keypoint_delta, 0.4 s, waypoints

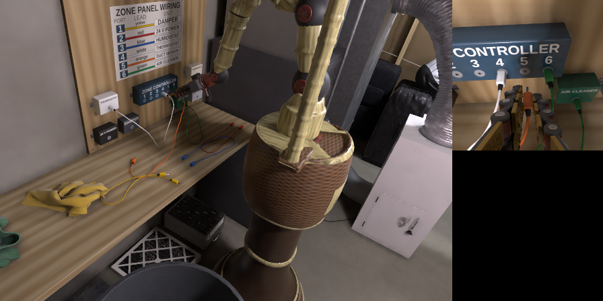R -151 671 1408, -65 60 46, 58 0 82, 13. Base. Camera 1738, 7 58 82, 99 -12 0

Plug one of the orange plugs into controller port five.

R496499501507499510492499489 B500500500
